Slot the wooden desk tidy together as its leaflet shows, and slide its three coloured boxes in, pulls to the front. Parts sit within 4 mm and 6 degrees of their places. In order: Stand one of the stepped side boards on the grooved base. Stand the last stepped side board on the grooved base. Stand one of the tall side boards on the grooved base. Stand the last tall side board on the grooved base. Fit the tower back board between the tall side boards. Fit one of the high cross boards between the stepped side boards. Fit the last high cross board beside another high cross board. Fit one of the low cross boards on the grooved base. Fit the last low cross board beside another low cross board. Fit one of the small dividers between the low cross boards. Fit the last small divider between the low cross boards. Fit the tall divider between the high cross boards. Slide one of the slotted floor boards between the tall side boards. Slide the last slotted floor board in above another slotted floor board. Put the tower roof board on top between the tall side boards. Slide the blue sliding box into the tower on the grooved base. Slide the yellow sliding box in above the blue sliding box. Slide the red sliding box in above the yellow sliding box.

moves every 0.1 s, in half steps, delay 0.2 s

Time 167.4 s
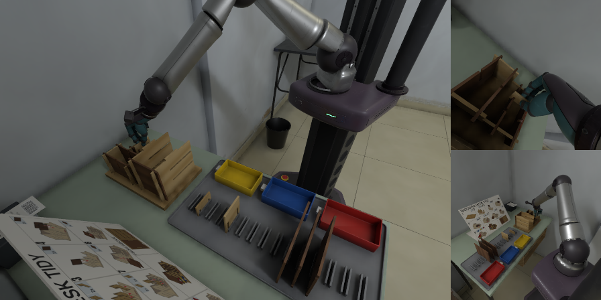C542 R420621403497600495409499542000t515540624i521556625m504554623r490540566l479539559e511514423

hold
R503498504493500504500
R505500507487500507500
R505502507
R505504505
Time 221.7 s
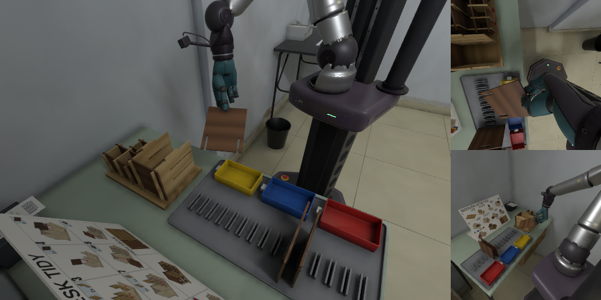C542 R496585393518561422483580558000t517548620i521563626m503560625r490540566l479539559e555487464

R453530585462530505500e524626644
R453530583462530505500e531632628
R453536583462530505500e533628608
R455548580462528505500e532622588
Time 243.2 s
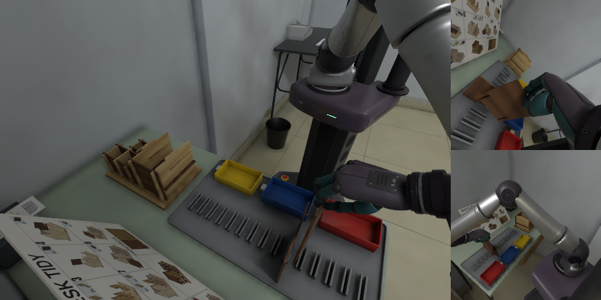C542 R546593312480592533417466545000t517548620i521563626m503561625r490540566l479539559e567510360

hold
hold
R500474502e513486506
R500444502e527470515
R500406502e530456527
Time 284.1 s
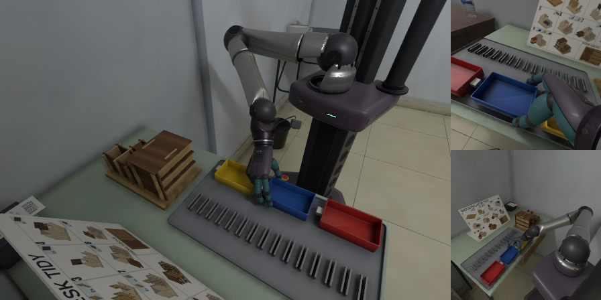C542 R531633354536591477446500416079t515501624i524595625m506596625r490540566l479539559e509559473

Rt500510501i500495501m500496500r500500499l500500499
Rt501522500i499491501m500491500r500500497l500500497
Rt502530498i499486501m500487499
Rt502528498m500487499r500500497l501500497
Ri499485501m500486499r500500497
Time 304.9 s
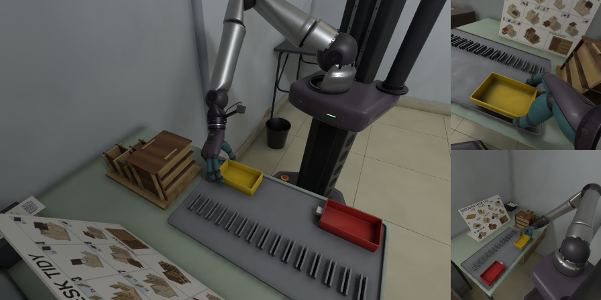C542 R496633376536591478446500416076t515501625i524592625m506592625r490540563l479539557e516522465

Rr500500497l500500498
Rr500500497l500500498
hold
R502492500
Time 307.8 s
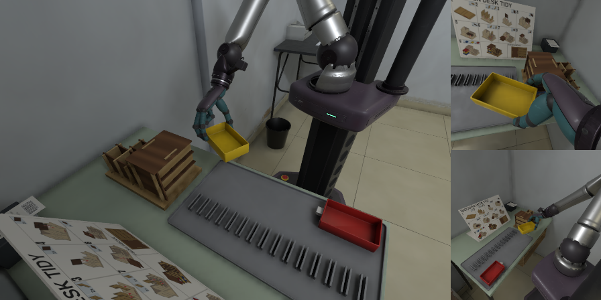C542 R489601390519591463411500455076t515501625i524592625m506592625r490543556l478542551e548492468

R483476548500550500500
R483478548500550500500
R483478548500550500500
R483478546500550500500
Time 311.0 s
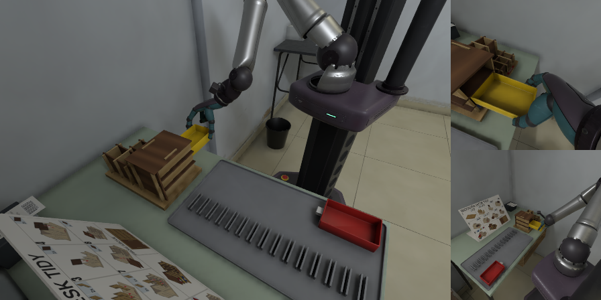C542 R472619411478590463415501553076t516501625i524592625m506592625r490543556l478542551e531507471

R502498500
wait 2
R496498489
R487498476
R476500462
R470500451e465512466
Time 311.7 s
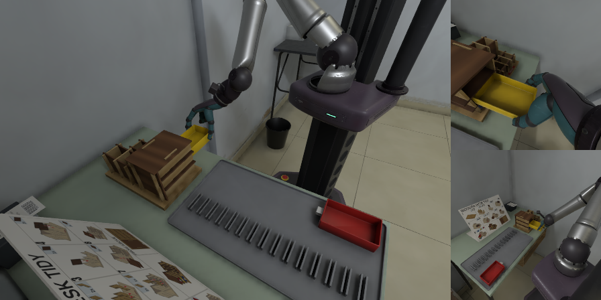C542 R471619409478590463415501553076t516501625i524592625m506592625r490543556l478542551e529507470

R466500443502500500500e462516461
R464498440t501527499i499485500e461516459
R466498441e464518460
R467498447500500500500
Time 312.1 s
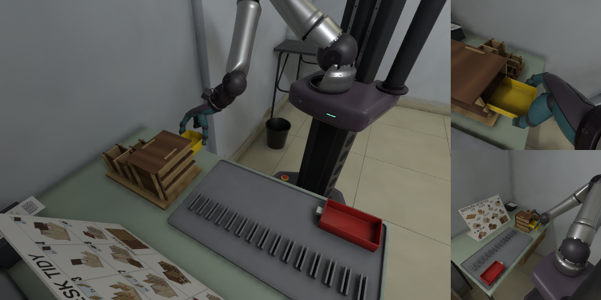C542 R465619401478591464415501553076t516501625i524592625m506592625r490543556l478542551e523510464

R478500460
R487500474
hold
R497498496
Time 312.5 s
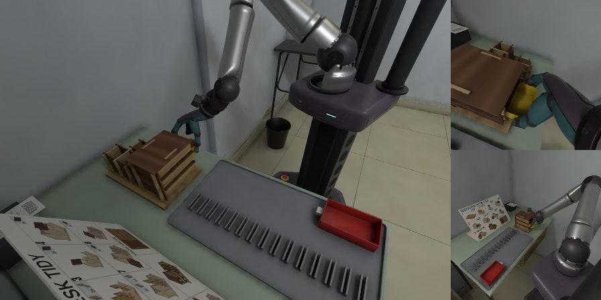C542 R461619393478591464415501553076t515501625i524592625m506592625r490543556l478542551e519512459

hold
hold
hold
Rt500520500i499489500m500491499
Rt500507500i500496500m500497500
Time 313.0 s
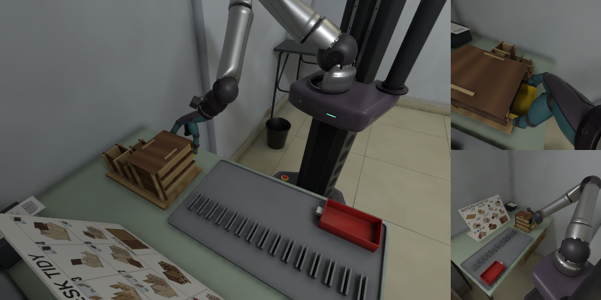C542 R460619393478591464415501553078t515499624i524592625m506593625r490543556l478542551e519512458

Rt500499500i500501500m500501500
Rt500497500i500503500m500503500
Rt500496500i500505500m500505500
Rt500489498i500512499m500512500r500498504l500500503
Rt500492499i500509499m500510500r500499503l500499503
Ri500505500m500505500r500498506l501498506
Rr500499504l500499503
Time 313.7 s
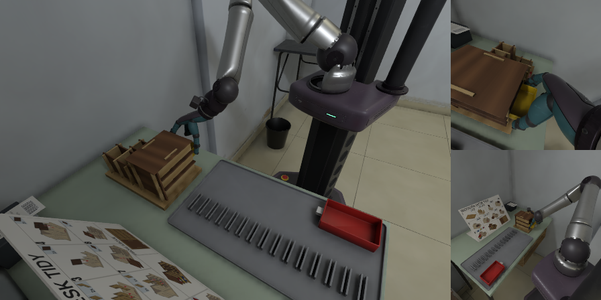C542 R460619393478591464415501553096t515491623i524603625m506602626r490542558l478541553e519512458

Rr500500504l500500503
Rr500500502l500500502
Rr500500502
Rr500500502
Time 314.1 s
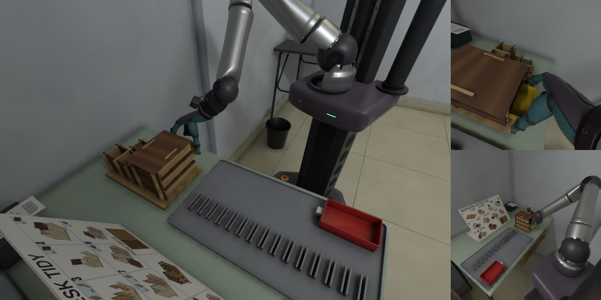C542 R460619393478591464415501553096t515489623i524605625m506605626r490541564l478540558e519512458

Rr500500502l501500501
Rr500499501
Rr500499501l500499501
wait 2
R508486509
R516474517
R534462530
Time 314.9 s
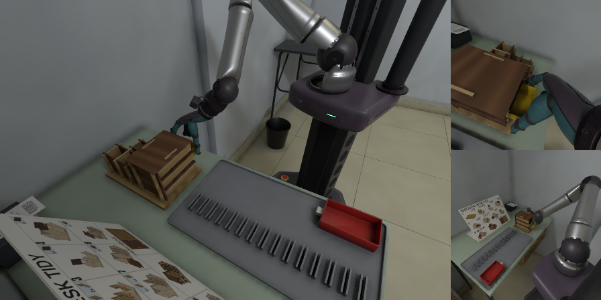C542 R460619393478591464415501553096t515489623i524605625m506605626r490540566l478539560e519512458

R557462540
R578476544e555460530
R591498539e539478531
R586522522e509504525
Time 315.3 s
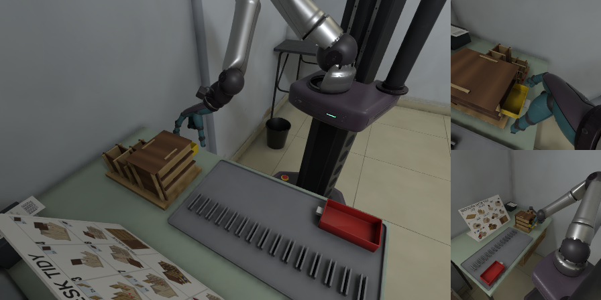C542 R468613399478591464415501553096t515489623i524605625m506605626r490540566l478539560e527504462

R570538505e482526514
R550542494e468536504
R535536489e467534500
R521522492
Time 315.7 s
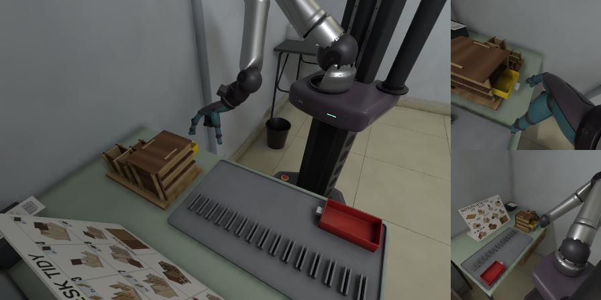C542 R480618401478591464415501553096t515489623i524605625m506605626r490540566l478539560e527507465

hold
hold
hold
R502500502
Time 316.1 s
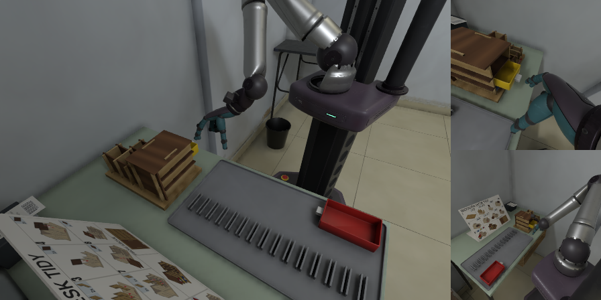C542 R483621400478591464415501553096t515489623i524605625m506605626r490540566l478539560e524510464

hold
R500500498
R494498491
R488498480
R482498469
R478498462
R475500456500500498500
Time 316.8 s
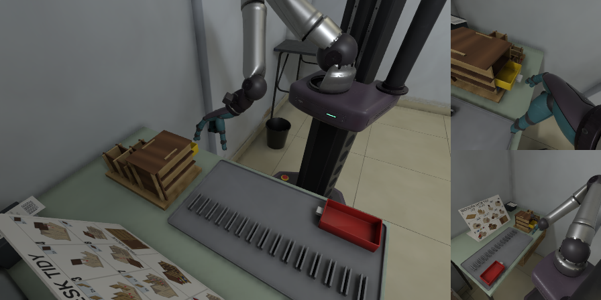C542 R481621398478591464415501553096t515489623i524605625m506605626r490540566l478539560e522510462

R475500456
R476498460e478512474
R481498467e482512479
R487498476e487510484
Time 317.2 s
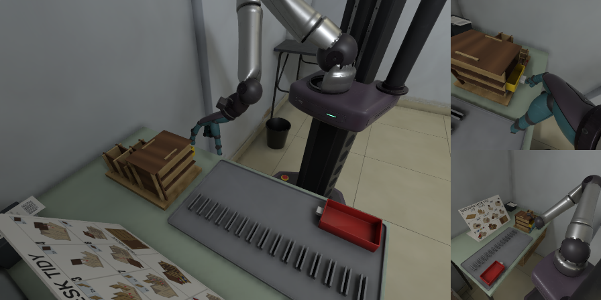C542 R477621391479591464415502553096t515489623i524605625m506605626r490540566l478539560e518512457

R493498485e492506489
R496498493
hold
hold
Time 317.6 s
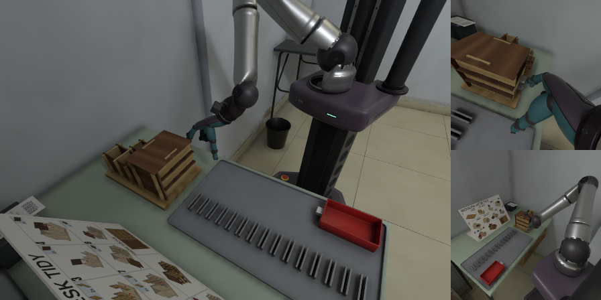C542 R475621387479591464415502553096t515489623i524605625m506605626r490540566l478539560e517513455

hold
R518498517500496500500
R538498527500492502500
R564498516500480502500
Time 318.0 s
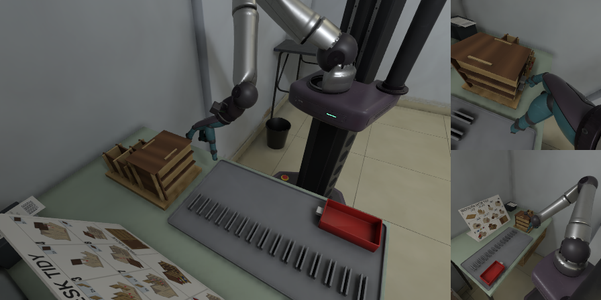C542 R475621387479591464415502553096t515489623i524605625m506605626r490540566l478539560e517513455

R584500490500468500500e514494518
R590500462500460500500e505500507
R592500447500454500500e498504498
R592500441500454500500e492504489
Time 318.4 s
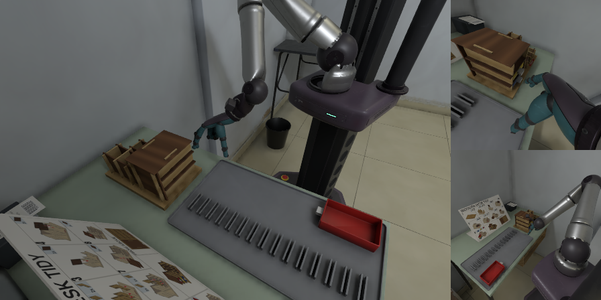C542 R486621387484591461408501540096t515489623i524605625m506605626r490540566l478539560e520511458

R592500439500452500500e489506484
R592500437500452500500e486508480
R590500437498452500500
R590500437498452500500
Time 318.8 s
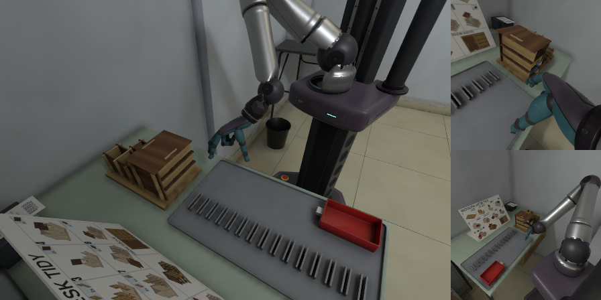C542 R501621377495591459401501514096t515489623i524605625m506605626r490540566l478539560e518512456

R590500437498454500500
R590500437500454500500e478512462
R592500437500454500500e477514458
R591500435500452500500e479514453
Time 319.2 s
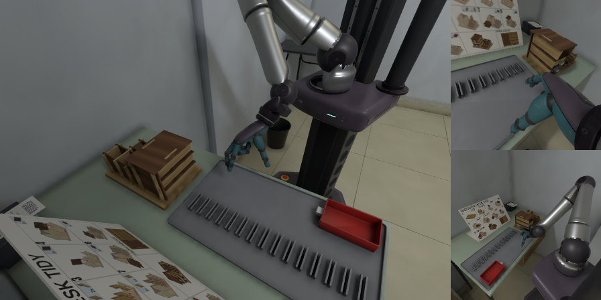C542 R516621367506591458401500487096t515489623i524605625m506605626r490540566l478539560e515513450

R592500437500452500500e479512447
R589500436500452500500
R589500436498452500500
R589500436498454500500
